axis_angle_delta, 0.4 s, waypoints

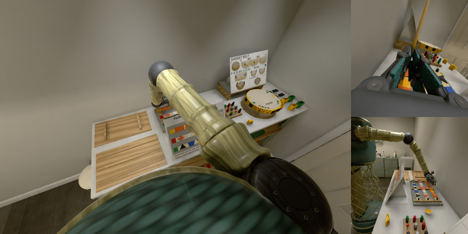R 835 -469 129, -9 -100 3, -100 9 1, 7. Base. Head -27 50. Camera 119 -35 827, 58 -29 -76, -45 -89 0

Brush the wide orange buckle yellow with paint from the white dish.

position: -2.7 0.5 -0.2; rotation: 0.47 -0.75 0.46 0.8; gripper: 0.0
head: 0.2 0.0
